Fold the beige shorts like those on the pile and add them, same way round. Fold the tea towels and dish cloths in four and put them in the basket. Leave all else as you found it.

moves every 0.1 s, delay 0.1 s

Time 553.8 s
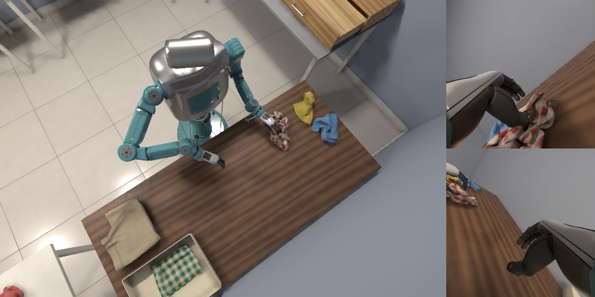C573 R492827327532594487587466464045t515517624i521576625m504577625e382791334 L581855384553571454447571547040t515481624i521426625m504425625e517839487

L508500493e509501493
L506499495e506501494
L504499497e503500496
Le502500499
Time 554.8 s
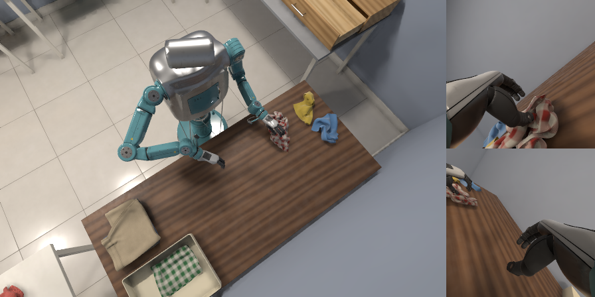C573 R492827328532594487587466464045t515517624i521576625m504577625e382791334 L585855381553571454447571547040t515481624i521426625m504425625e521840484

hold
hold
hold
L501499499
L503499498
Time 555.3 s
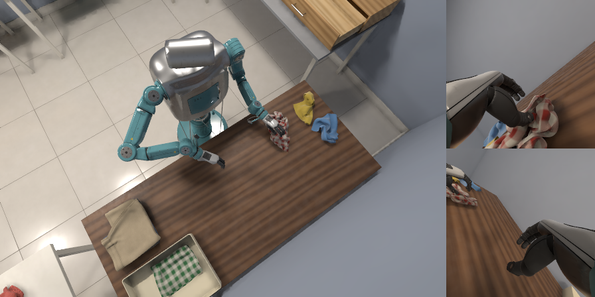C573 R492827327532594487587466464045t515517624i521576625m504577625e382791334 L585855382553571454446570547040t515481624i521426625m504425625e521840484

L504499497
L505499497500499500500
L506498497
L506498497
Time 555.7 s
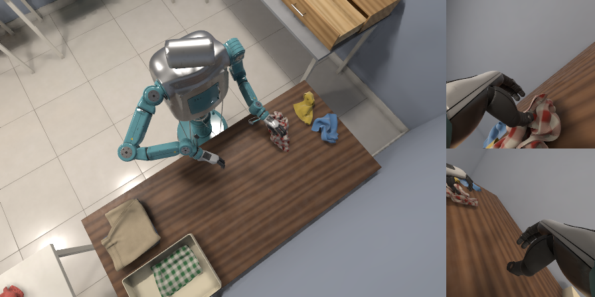C573 R492827327532594487587466464045t515517624i521576625m504577625e382791334 L587855380553571454446571546040t515481624i521426625m504425625e522840483

L505499497
L503500498500500499500
L502500499
hold
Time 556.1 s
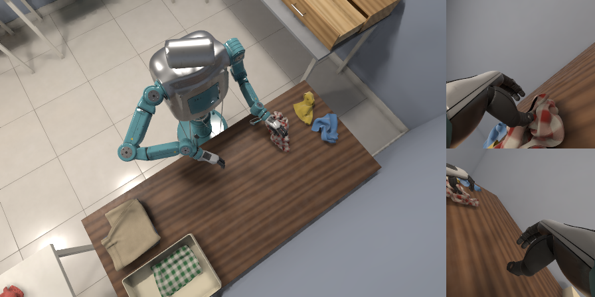C573 R492827327532594487587466464045t515517624i521576625m504577625e382791334 L589854379554571454447571546040t515481624i521426625m504425625e524840481

hold
hold
hold
hold
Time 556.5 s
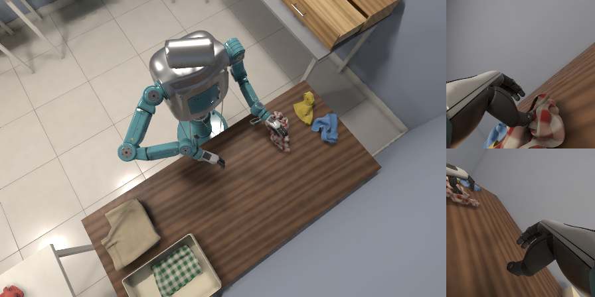C573 R492827327532594487587466464045t515517624i521576625m504577625e382791334 L589854379554570454447571546040t515481624i521426625m504425625e524840481

hold
L500500500502500503500t500497500i500503500m500502500
L500501500504500506500t500495500i500505500m500505500
L501502499505500507500t500495500i500505500
L500503500505500506500t500495500i500505500m500504500
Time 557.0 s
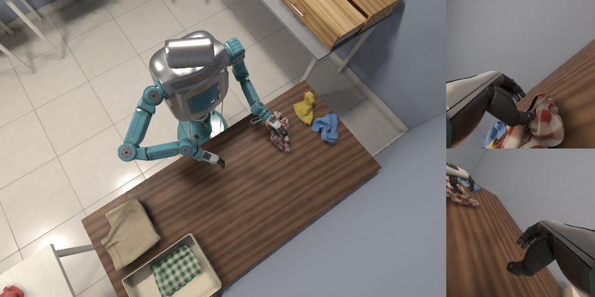C573 R492827327532594487587466464045t515517624i521576625m504577625e382791334 L589855379550575457443566549034t515478624i521429625m504428625e527839482

L500502500505500506500t500496500i500505500m500504500
L500502501505501506500t500496500i500505500m500504500
L499501501t500496500i500505500m500504500
L499501501501500501500t500496500i500505500m500505500
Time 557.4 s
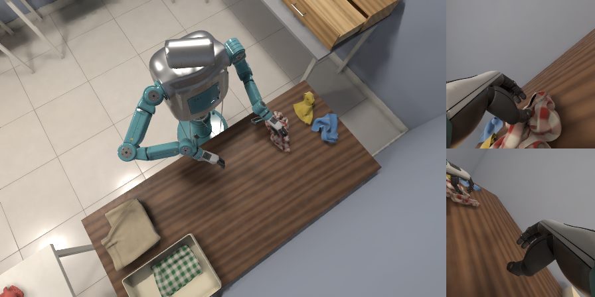C573 R492827327532594487587466464045t515517624i521576625m504577625e382791334 L588856380543582462438558553024t515473624i521435625m504433625e533838482

L498502501t500496500i500505500m500504500
L498502502t500496500i500505500m500505500
L498501502t500496500i500506500m500505500
L499501502t500496500i500506500m500505500
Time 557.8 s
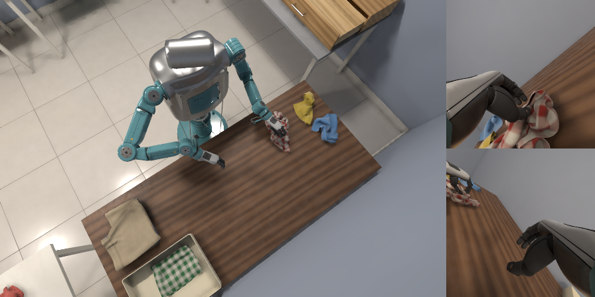C573 R492827327532594487587466464045t515517624i521576625m504577625e382791334 L588857380543582462438557553014t515469624i521441626m504439625e533838482

L499501502t500496500i500506500m500505500
L499502502t500496500i500506500m500505500e502498503
L499501501t500495500i500506499m500505500
Lt500495500i500507498m500505500
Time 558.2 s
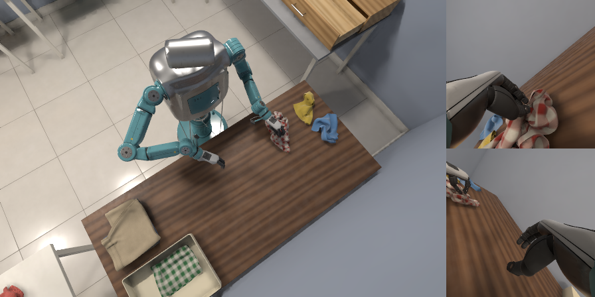C573 R492827327532594487587466464045t515517624i521576625m504577625e382791334 L587857381543582462438558553003t515464624i521448626m504445625e532837483

Lt500495500m500505500
Lt500494500m500505500
Lt500492500m500505500
Lt501492498m500502499
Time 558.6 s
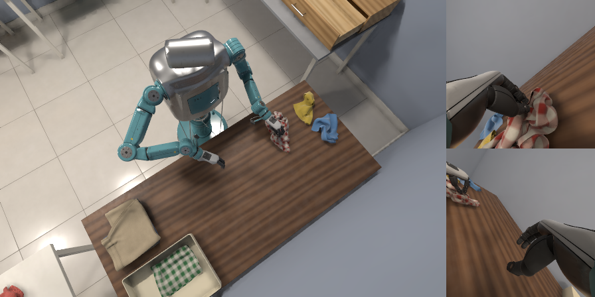C573 R492827327532594487587466464045t515517624i521576625m504577625e382791334 L587857381543582462438557553000t515462626i522450626m504450626e533837483

Lt502481493i498511496m501506497
Lt503472487i497518492m501509494
Lt504469486i497519491m501510494
Lt504470486
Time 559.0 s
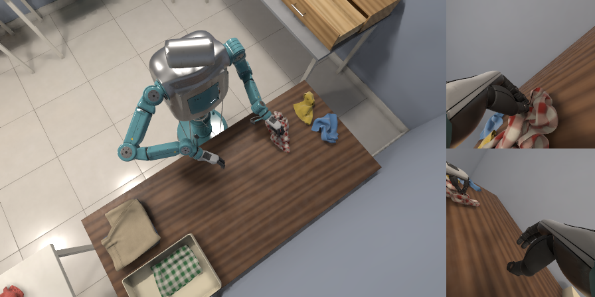C573 R492827327532594487587466464045t515517624i521576625m504577625e382791334 L587857381543582462438558553000t514460625i521452625m504451626e533837483

Lm501510495
hold
hold
hold
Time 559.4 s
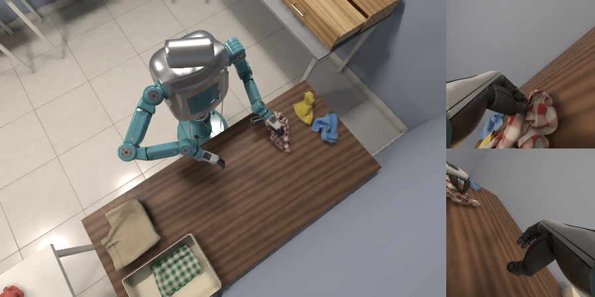C573 R492827327532594487587466464045t515517624i521576625m504577625e382791334 L587857381543582462438558553000t514460625i521453625m505450626e533837483

hold
Lt505471487
hold
hold
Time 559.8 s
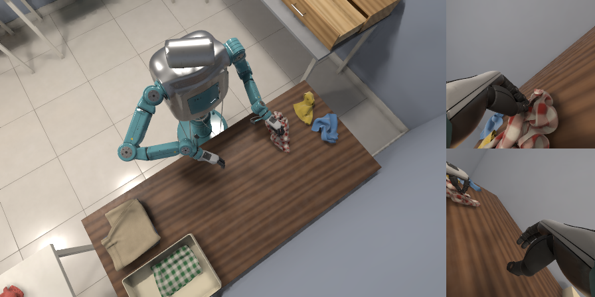C573 R492827328532594487587466464045t515517624i521576625m504577625e382791334 L587857381543582462438557553000t513460625i521454624m505449626e533837483

L500497500
L500492499500501500500
L500487499499502499500
L500483499499503499500
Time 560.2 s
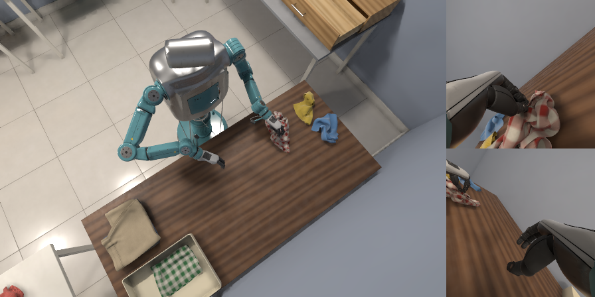C573 R492827327532594487587466464045t515517624i521576625m504577625e382791334 L587855381543582462438558554000t512460625i521454624m505449626e533837483

L501481498499503499500
L501481498499502499500
L501481498499502499500
L500481498499502499500
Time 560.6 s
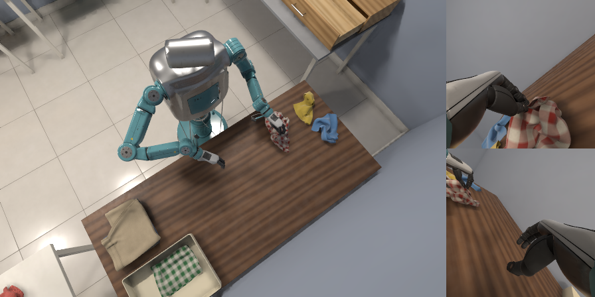C573 R492827327532594487587466464045t515517624i521576625m504577625e382791334 L587847380543581459441559555000t512460625i521454624m505449626e537835484

L500481499499502499500
L500481499499503499500
L501484499
L501488498500502499500
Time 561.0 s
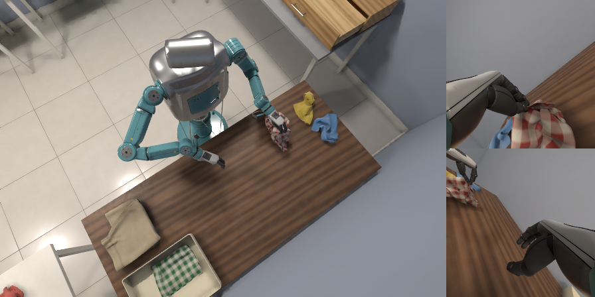C573 R492827327532594487587466464045t515517624i521576625m504577625e382791334 L587839380542579457444561556000t512460625i521455624m505449626e542834485

L500493499
hold
hold
hold
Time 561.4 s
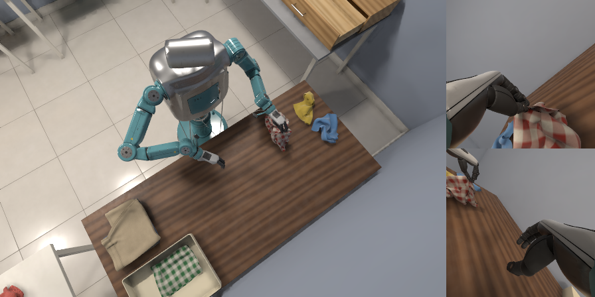C573 R492827327532594487587466464045t515517624i521576625m504577625e382791334 L587837379543579456445561557000t512460625i521455624m505449626e544833485

hold
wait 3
R498499500 L499487498499501499500
R495499500500500499500 L497473496498502499500e514494496
R492498500499500498500 L495460494497504499500e521491493
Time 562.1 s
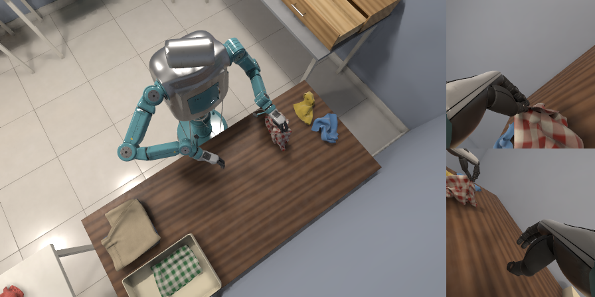C573 R491826327532594487587465464045t515517624i521576625m504577625e382791334 L587833379543578455446562557000t512460625i521455624m505449626e544832485

R491498500 L494453493497505498500e523490489
R491497499499500498500 L493450492497505498500e524489485
R491497499 L491450492497505498500e523488481
R491498500500500498500 L490450491497505498500e522488477
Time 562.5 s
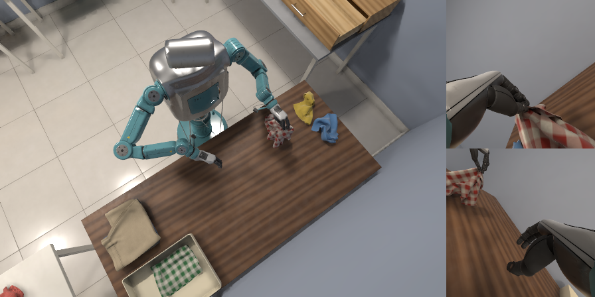C573 R488825327534593485586463464045t515517624i521576625m504577625e378790335 L585816376542576450451565558000t512460625i521455624m505449626e554828480

R491498500500500498500 L489451491497505497500e521488474
R492498500499500498500 L488452491497505497500e520487471
R492498499 L487452491497505498500e519485468
R492498499499500498500 L486452490497504498500e517483465
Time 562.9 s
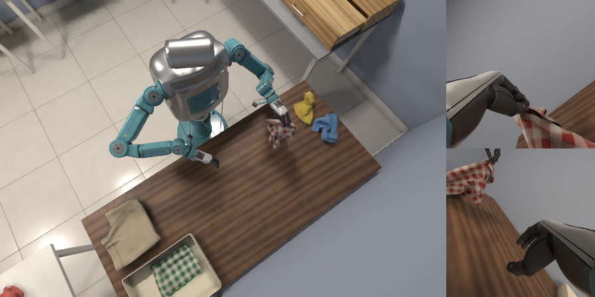C573 R484824327537592485585460465045t515517624i521576625m504577625e373788337 L579793372540572443458570558000t512460625i521455624m505449626e563823470

R492498499499499496500 L486453490497504498500
R492498500499497496500 L484454490496504498500
R492499500499497496500 L483454489496504498500
R492499500499498496500 L482455488497504499500
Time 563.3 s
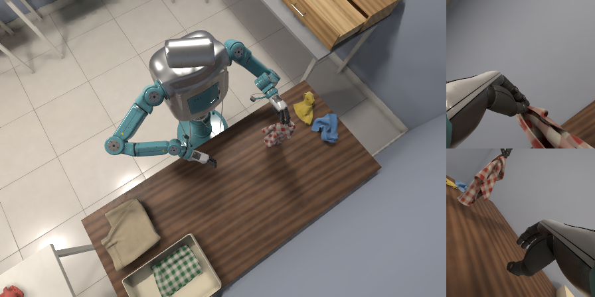C573 R481823327541590484584456467045t515517624i521576625m504577625e368785340 L574775368539568438463573557000t512460625i521456624m505449626e569816454

R493499500499498496500 L480455487497504499500
R493498500498497496500 L479455486496504498500
R492498500498497496500 L478456486496504498500
R492498500499497496500 L477457485497504498500
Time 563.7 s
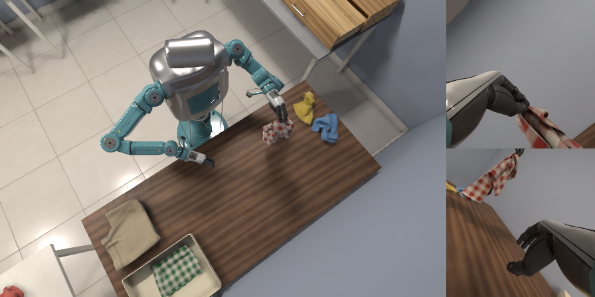C573 R478823327547587484582450471045t515517624i521576625m504577625e364783343 L564754361537564432469577555000t512460625i521456623m505449626e571804435

R493499500499497496500 L476457485496504498500
R494499500499498496500 L475457484496504498500
R494499500499498497500 L476459484497504498500
R495499500499498497500 L480466487497503498500
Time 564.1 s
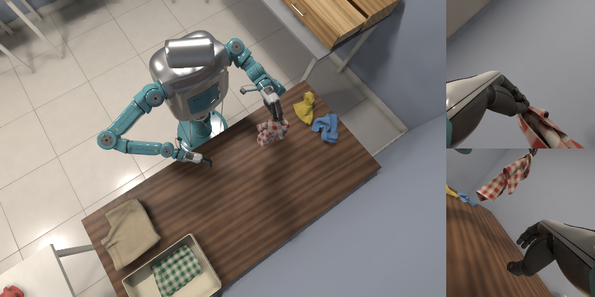C573 R475822327553583484580445475045t515517624i521576625m504577625e360780346 L554736354535559427474580553000t512460625i521456623m505449626e568790420

R496500500499498498500 L485476490497502499500
L492487495
hold
hold
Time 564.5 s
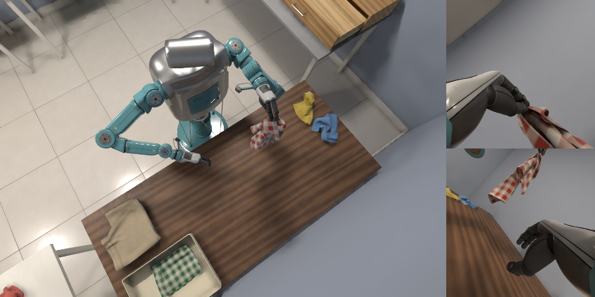C573 R474822327555582485579443478045t515517624i521576625m504577625e359779347 L549727351534557425476582552000t512460625i521456623m505449626e565780412

hold
hold
hold
hold
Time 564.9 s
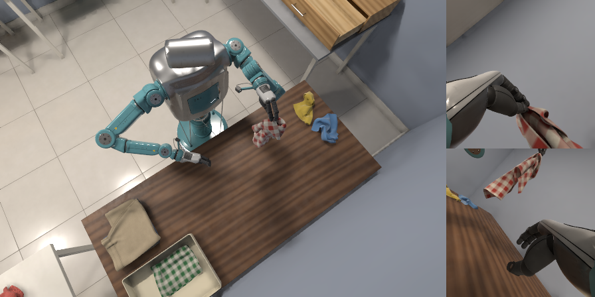C573 R474822327555582485579443478045t515517624i521576625m504577625e359779347 L549727351534557425476582552000t512460625i521456623m505449626e565780412

hold
hold
hold
hold
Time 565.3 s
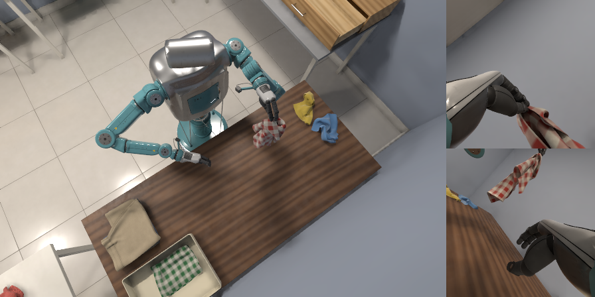C573 R474822327555582485579443478045t515517624i521576625m504577625e359779347 L549727351534557425476582552000t512460625i521456623m505449626e565780412

hold
hold
hold
hold
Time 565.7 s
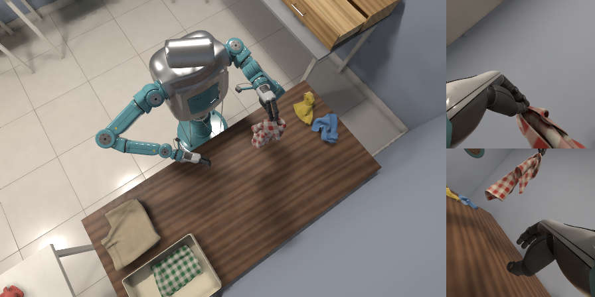C573 R474822327555582485579443478045t515517624i521576625m504577625e359779347 L549727351534557425476582552000t512460625i521456623m505449626e565780412

hold
hold
hold
hold
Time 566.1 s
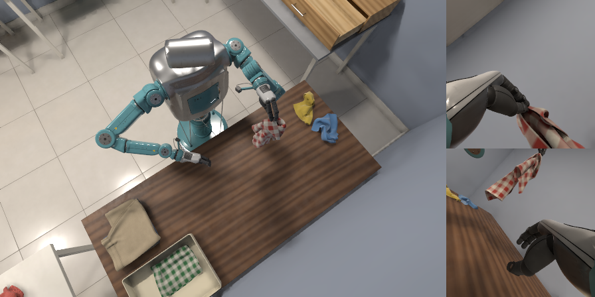C573 R474822327555582485579443478045t515517624i521576625m504577625e359779347 L549727351534557425476582552000t512460625i521456623m505449626e565780412

hold
hold
hold
hold
